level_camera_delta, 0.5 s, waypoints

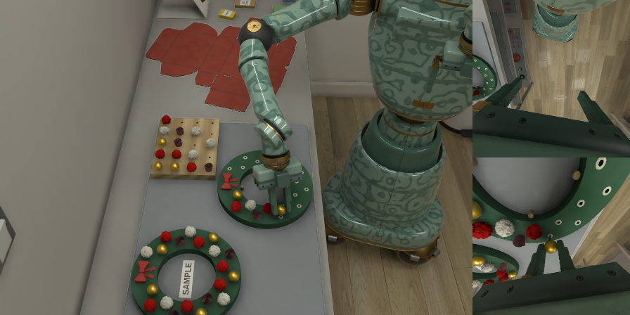R 114 1035 774, 12 90 -41, 96 0 29, 24. L 521 793 936, 0 100 0, 96 0 -28, 110. Base. Camera 1105, 0 74 67, 100 0 0

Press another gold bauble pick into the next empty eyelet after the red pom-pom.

R501534501500500500494 L500500500 B500500500
